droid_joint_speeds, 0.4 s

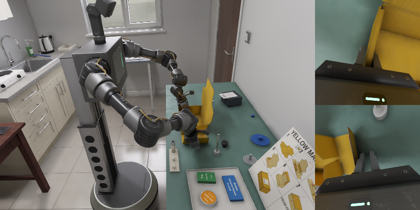R joints 60 41 -82 92 -51 -21 123, 561 -222 31, 29 30 -91, 10 -96 -28, 16. L joints 69 19 -102 92 -66 -47 161, 552 144 24, 45 7 -89, 5 -100 -6, 17. Torso joints 809. Base. Camera 430 -1123 829, -7 86 -50, 100 5 -7

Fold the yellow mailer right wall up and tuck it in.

[0.00, -0.03, 0.01, 0.01, -0.01, -0.03, 0.03, 0.64, 0.00, 0.00, 0.00, 0.00, 0.00, 0.00, 0.00, 0.85, 0.000, 0.000, 0.000, 0.000]
